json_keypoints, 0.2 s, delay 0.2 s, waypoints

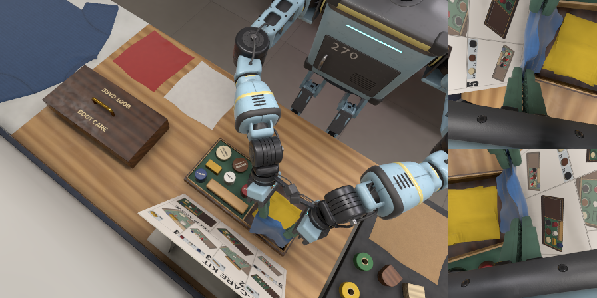R 694 7 167, 40 40 -83, 91 -8 40, 3. L 704 96 170, 36 -22 -91, -92 9 -39, 4. Base. Camera 926 -31 969, -37 -19 -91, -56 82 6
{"right": {"points": [646.4, -40.8, 266.4, 683.6, 8.4, 162.9, 704.3, 6.5, 171.9]}, "left": {"points": [659.9, 121.7, 278.3, 692.7, 96.7, 165.0, 714.4, 94.7, 174.2]}, "base": [0.0, 0.0, 0.000]}

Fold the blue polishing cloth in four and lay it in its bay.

{"right": {"points": [678.5, -43.0, 262.0, 720.9, 6.0, 160.4, 741.2, 4.2, 170.6]}, "left": {"points": [689.4, 119.0, 273.8, 727.4, 94.4, 161.9, 750.1, 92.5, 172.9]}, "base": [0.0, -0.3, 0.000]}
